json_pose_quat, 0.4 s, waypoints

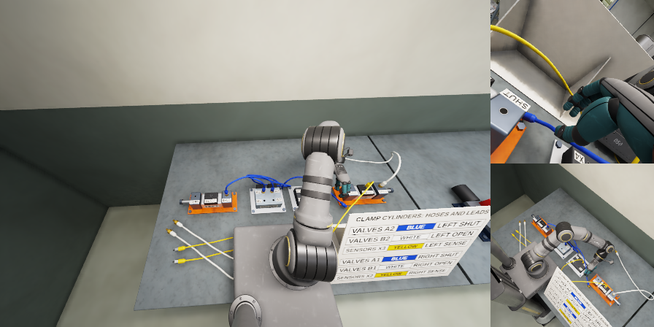R 288 -247 939, -39 -9 -92, -92 7 39, 24, tips 13 21 104, 20 58 106, 5 57 105. Base. Camera 13 154 1544, 59 -3 -81, -6 -100 0
{"arm": {"position": [0.288, -0.247, 0.939], "rotation": [0.176, 0.673, -0.710, -0.106], "gripper": 0.024, "thumb": [0.013, 0.021, 0.104], "index": [0.020, 0.058, 0.106], "middle": [0.005, 0.057, 0.105]}, "base": [0.000, 0.000, 0.000]}

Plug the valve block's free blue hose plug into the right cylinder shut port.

{"arm": {"position": [0.271, -0.249, 0.898], "thumb": [0.012, 0.021, 0.105]}}
